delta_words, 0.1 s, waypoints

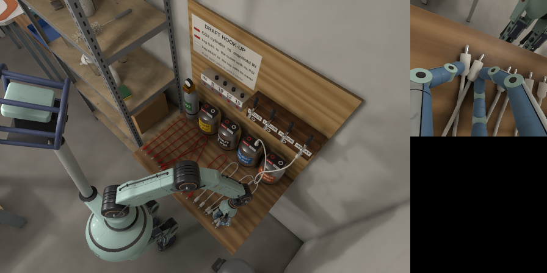R 69 1421 299, -46 84 -27, -56 -4 83, 19, tips 0 -32 146, 9 5 147, -8 6 147. Base. Camera 1444, 0 87 49, 100 0 0

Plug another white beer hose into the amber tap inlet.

R left 2 up 5 near 1 tipaway 1 close 2t500500502i500500500m499496500 B500500501
